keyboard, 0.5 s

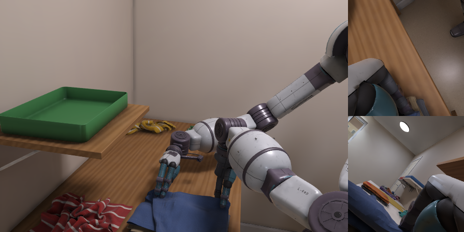R -20 594 890, -29 71 -64, -17 -70 -70, 3, tips 21 36 153, 29 58 153, 9 60 154. L 188 608 862, -15 79 -60, -3 -61 -79, 2, tips 20 -37 153, 29 -59 154, 6 -59 154. Base. Camera 669, 1 33 94, 100 -4 0

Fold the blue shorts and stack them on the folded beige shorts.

R> f5 w16 k4 q1 x3 L> a1 f5 w14 k5 x2
